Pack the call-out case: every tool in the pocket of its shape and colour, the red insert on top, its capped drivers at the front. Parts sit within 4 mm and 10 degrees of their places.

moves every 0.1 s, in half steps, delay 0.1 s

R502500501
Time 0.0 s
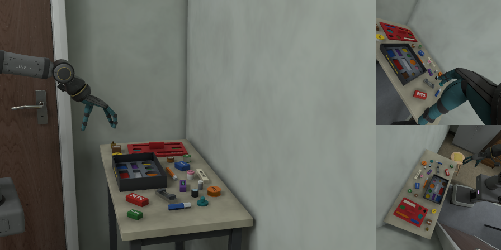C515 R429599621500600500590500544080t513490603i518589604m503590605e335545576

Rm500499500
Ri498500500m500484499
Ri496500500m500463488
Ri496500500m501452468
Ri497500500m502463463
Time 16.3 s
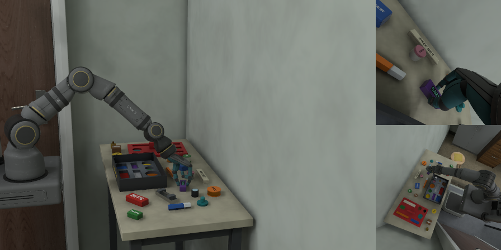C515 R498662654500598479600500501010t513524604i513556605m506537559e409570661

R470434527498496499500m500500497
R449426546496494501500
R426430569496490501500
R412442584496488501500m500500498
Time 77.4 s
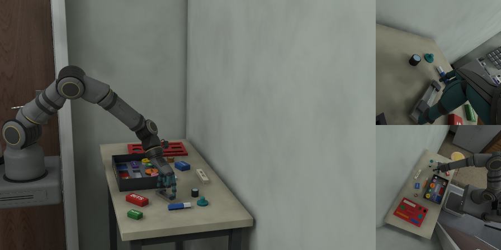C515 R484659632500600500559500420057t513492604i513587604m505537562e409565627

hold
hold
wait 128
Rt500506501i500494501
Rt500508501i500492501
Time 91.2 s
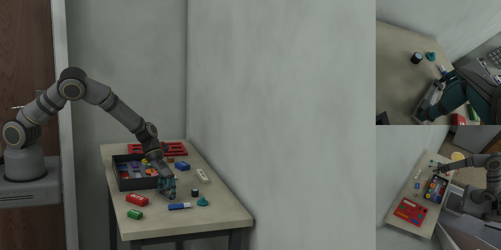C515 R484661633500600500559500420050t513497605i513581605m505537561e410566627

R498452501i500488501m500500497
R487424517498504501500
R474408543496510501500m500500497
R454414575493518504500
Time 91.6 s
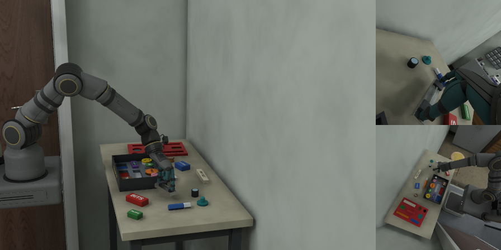C515 R483652634500600500558500419049t513497605i512580605m505537557e406563627

R438434602492524506500m500500498
R426460617492528508500
R421482626492530508500m500500498
R419504626491532510500
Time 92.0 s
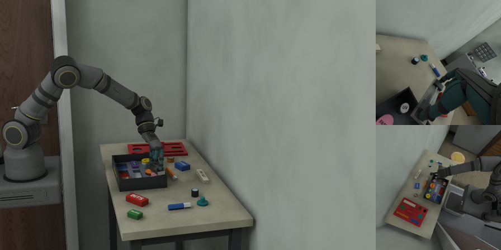C515 R472642651497600495546497411049t513497605i512580605m505537555e402558635

R422524622491530510500
R433546604492526508500m500501498
R447560583494520507500
R466560551497514505500
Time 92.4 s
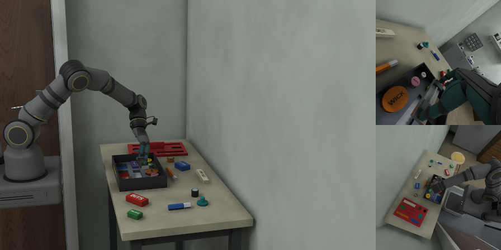C515 R459646672491599491531494405050t513497605i512580605m505538553e407563646

R483550526
R494530509
hold
R501502498
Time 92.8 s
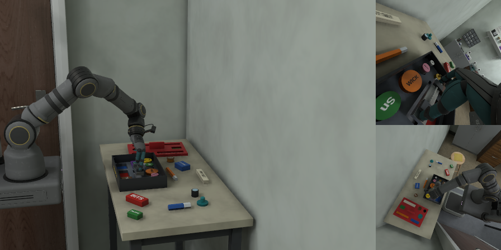C515 R456655677489599491526494404050t513497605i512580605m505538552e412569651

hold
hold
hold
hold
R502504499501502504500
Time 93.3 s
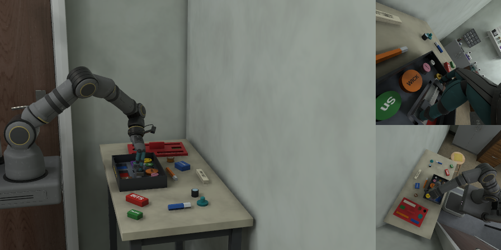C515 R456655677489599491526494404050t513497605i512580605m505538552e412570651

R504508499500502508500t499512501i501489501
R504510499
R502506499
R502504499
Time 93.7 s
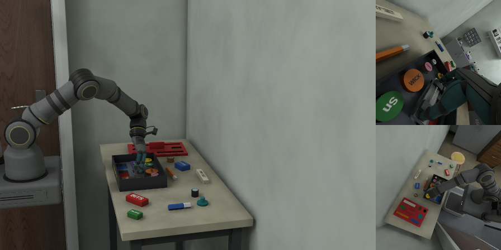C515 R456656677485598491526495404050t512497605i513580605m505538552e413571651

R504502501
R503502503
R501502502
R498506499503500495500
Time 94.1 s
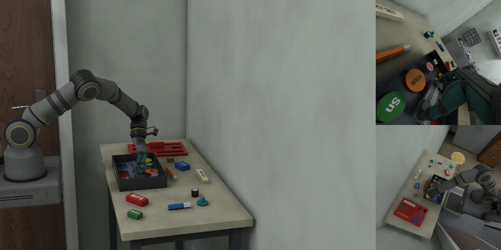C515 R457657677485598491526495404050t512497605i513580605m505538552e414572652

R497510497509500490500
R493512494514500485500
R492512492517500482500
R494508492512500485500t501512501
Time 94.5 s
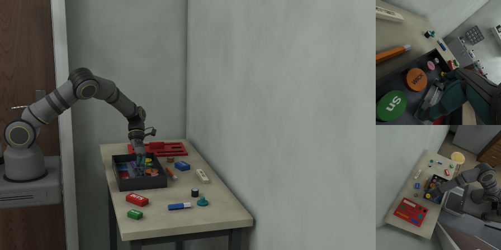C515 R456659677491600496526498403050t512497605i513581605m505538552e413570650

R497504495
hold
hold
hold
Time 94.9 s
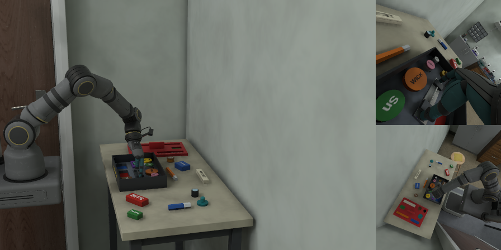C515 R456660677497600500526501403050t513497605i513581605m505538552e411568649

R500500500t501506501i500494501
Rt499500500i500499500
Rt500499500i500501500
R501498498t500498500i500502500
R501494498t500498500i500502500
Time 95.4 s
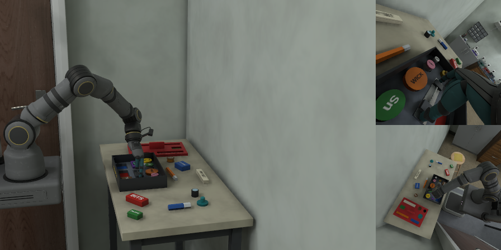C515 R456660677497600500526501403052t512495604i513582605m505538552e411568649

R501490496t500498500i500502500
R503476490499498502500t500498500i500503500m500500501
R504462478498492506500m500499504
R507452450497484510500m500499505
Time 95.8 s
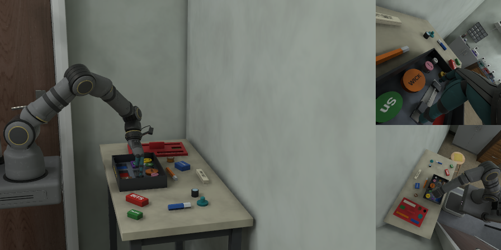C515 R456658676496600500526501404057t513492604i513586605m505538553e410567648

R508452422494474515500m500500505
R510460397491466518500m500500505
R512470385488460522500m500500505
R513480379486458523500m500499504
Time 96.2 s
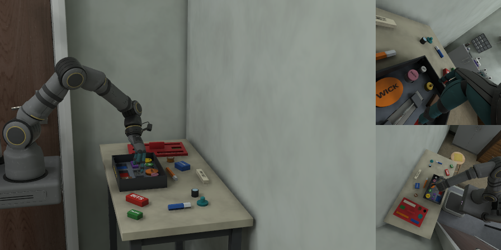C515 R457650665489599496539501408056t513492604i513585605m505537558e405560641

R512490375486458523500
R512500375484458521500
R511510379483458518500
R510520391483462516500e490496466
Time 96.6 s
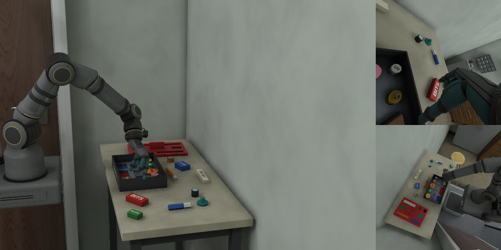C515 R459648640478596482564500423056t513492604i513585605m505536562e398555634

R507528409484466512500e500504469
R505534435489476510500e509510475
R504534462493486504500
R503524482
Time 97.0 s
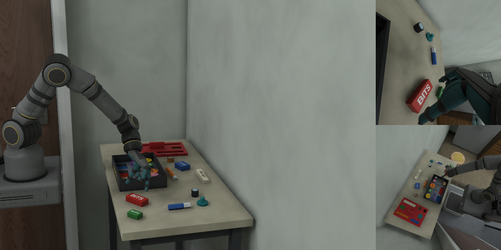C515 R460653624475592469577500436056t513492604i513585605m505536562e397555628

hold
R501502498500500500500
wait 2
R500510500
R502522501
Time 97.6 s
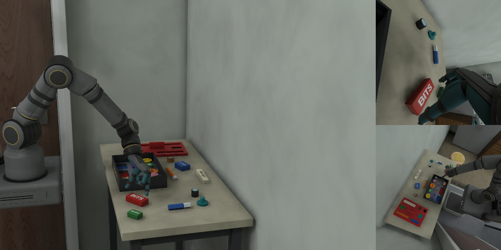C515 R460655623475591468578500437056t513492604i513585605m505536562e399557627

R502530501
R502530501
R500526500
R501518498
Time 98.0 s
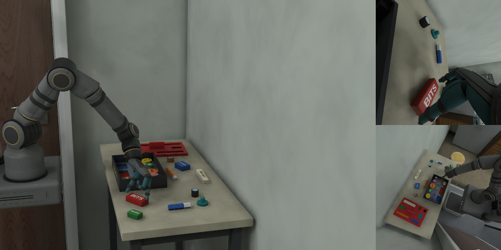C515 R460660623475591468578500437056t513492604i513585605m505536562e402559627

R501510498
hold
hold
hold
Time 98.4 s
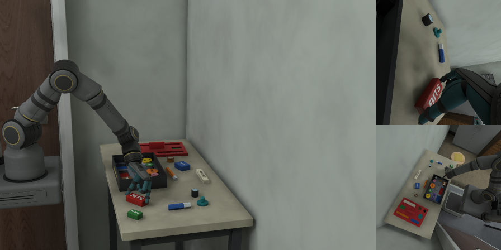C515 R460662623475591468578500437056t513492604i513585605m505536562e403560627

Rt500506501
hold
Rt500503500i500499500
Rt500503501i500494502
Rt500507502i500489503m500500498
Rt500511502i500489502m500500497
R499490502t500512502
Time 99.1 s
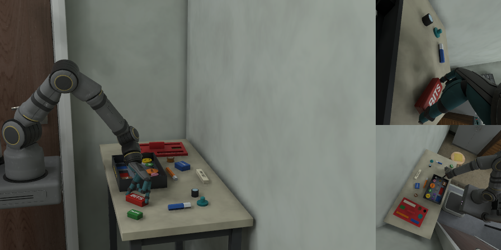C515 R460662623475591468578499437053t513494605i513583606m505536561e403560627

R498472506499502502500t500513502m500500497
R495448519499506502500t500512502m500500497
R489430541499514504500t500513502i500494501
R481426565498522506500t500505501i500499500m500500497
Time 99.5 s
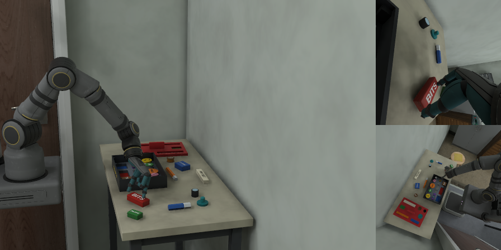C515 R460656625474591468577500436038t513503606i513572608m506536557e401558628

R473432588498530508500
R469448603497536510500t500494498i500510497m500500506
R466462613499538510500t500493497i500511497
R466478615499540510500t500494498i500510497
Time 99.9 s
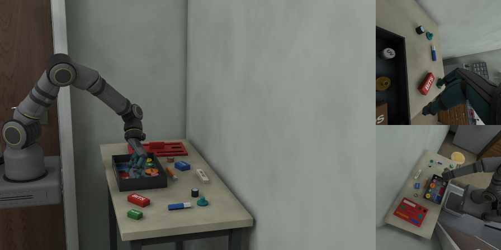C515 R455645640465590473564502423037t513504606i513573608m506536558e399556633

R465490617499542510500t500499499i500506498
R465506617499542510500t500504500i500504498
R467518609499538510500i500504498
R477518572500526508500t500504500i500509498
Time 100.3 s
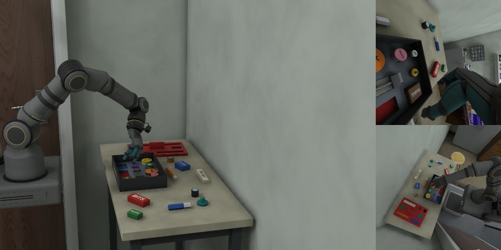C515 R448644661455587483542505410041t513502605i513577607m506536562e407562641

R489510534t500504500
hold
Rt500503500i500503499
Rt500503500
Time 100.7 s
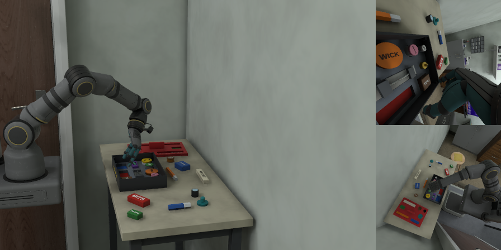C515 R446646668451586487535506406041t513506605i513585605m506536562e411567646

Rt500503500
hold
Rt500502500
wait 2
Rt500497500i500498501
Rt500501500i500494502m500500499
Rt500499500i500496500m499500500
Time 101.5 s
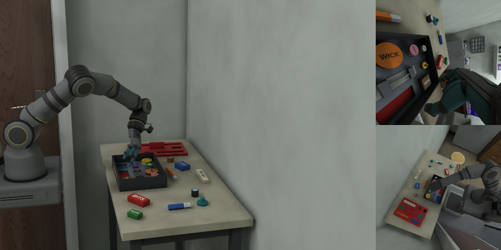C515 R446646668451586487535506406038t513510605i513585605m506536562e411567646

Rt500501500i500497500
Rt500501500i500499499
Ri500497500
Rt500501500i500496500m501500500
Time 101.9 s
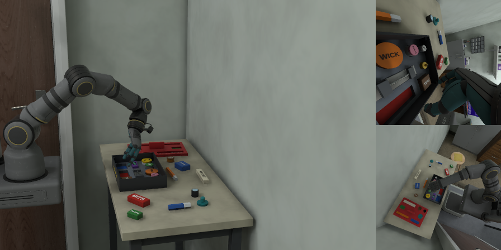C515 R446646668451586487535506406035t513510605i513580606m505536562e411567646

Rt500502500i500496500
Rt500502500i500496500
Rt500503500i500496500
Ri500496500
Rt500502500i500496500
Rt500503500i500496500
Rt500503500i500496500
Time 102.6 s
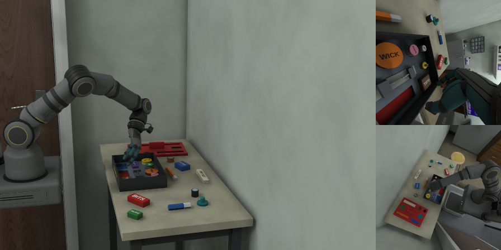C515 R446646668451586487535506406027t512514605i513571606m506536562e411567646

Rt500503500i500496500
Rt500504500i500496500
Rt500504500i500495500
Rt500504500i500495500
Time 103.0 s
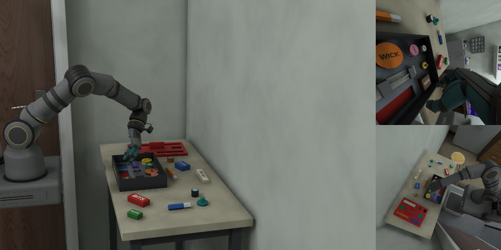C515 R446646668451586487535506406021t513517605i513566606m506536562e411567646

Rt500504500i500494500
Rt500504500i500494500
Rt500505500i500494500
Rt500505500i500494500
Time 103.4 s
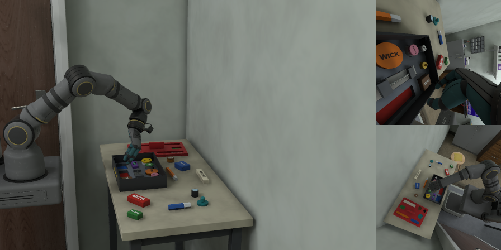C515 R446646668451586487535506406014t513522605i513560606m506536562e411567646

Rt500504500i500494500
Rt500505500i500494500
Rt500505500i500494500
Rt500505500i501493500
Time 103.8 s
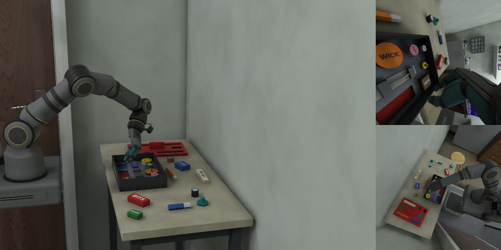C515 R446646668451586487535506406005t513527605i513553606m506536562e411567646

Rt500505500i501493500
Rt500505500i501493500
R502498494501498498500t500497500i500501500
R506498477502494494500t500490500i499510499
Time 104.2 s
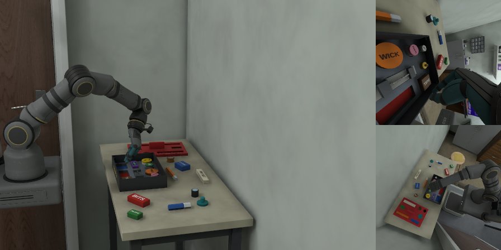C515 R446646668451586487535506406000t513533605i514546606m506536562e411567646

R512500456504488486500t500484499i499517499
R521500427508480477500t500482500i499520499
R529502406512472470500t500481499i500521499
R534504387515466467500t500481500i500520500
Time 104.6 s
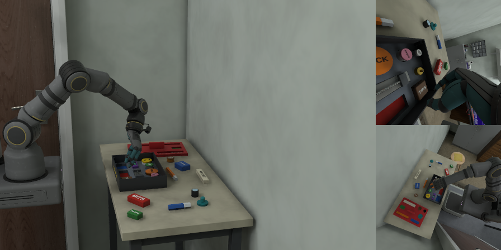C515 R449646660460591486543505410020t513516605i513563606m506536562e408563642

R536506377515462465500t500480500i500519500
R536512371518462463500t500483499i500515499
R535516373522462464500
R532524386523466469500i500503499
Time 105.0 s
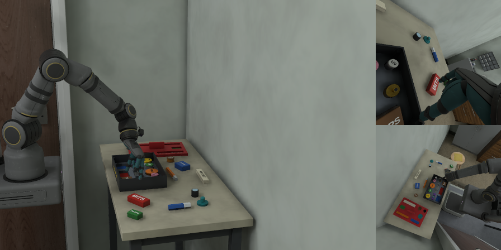C515 R455647641481597488561502420052t513496605i513584605m506536562e393552633

R527528404519472476500
R518532432515480483500
R511532457509488490500
R505522481
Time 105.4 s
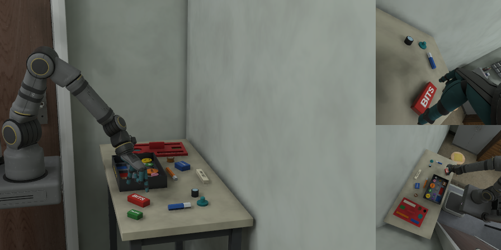C515 R460653623498600499575500434057t513491604i513585605m506536562e386549629

hold
R502500499501500498500
hold
hold
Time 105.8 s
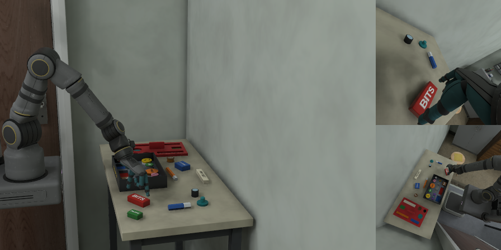C515 R461655621500600500576500435057t513491604i513585605m506536562e387550628

R502512501
R504524501
R504532501
R502532499
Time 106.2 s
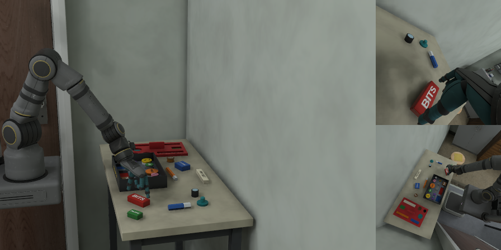C515 R461658622500600500576500435057t513491604i513585605m506536562e389551627

R501528498
R500520500
R500512500
hold
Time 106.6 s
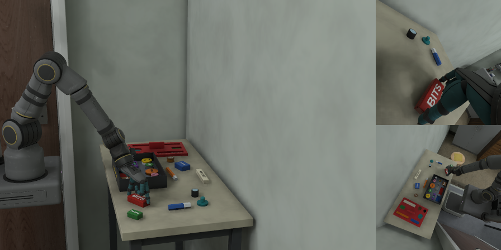C515 R461662622500600500576500435057t513491604i513585605m506536562e393553626

hold
Ri500502499
Ri500503499
Rt500506501i499500500
Rt500508501i499500500
Rt500508501i500499500
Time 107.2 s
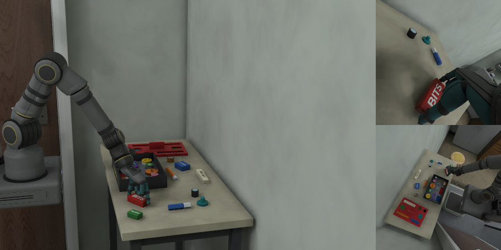C515 R461662622500600500576500435055t513494604i513586605m506536562e393553625

Rt500502501i501497501
Rt500505501i501492502m500500499
Rt500509502i500488503m500500497
R502496501t500512502i500488503
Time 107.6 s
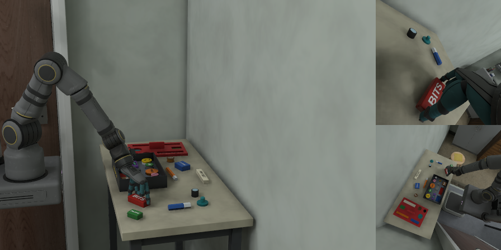C515 R461662622500600500576500435052t513496605i513585605m506536562e393553625

R502478501t500512501i500488502m500500497
R499458502m500500497
R494434515501504498500i500489502
R486424538501512496500m500500497
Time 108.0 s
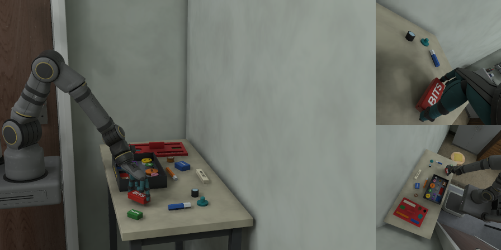C515 R461658622500600500576500435051t513496605i513583606m506537558e391552627

R475434570502522494500
R466454599502530494500
R459474615502536492500m500500498
R456486621502538492500
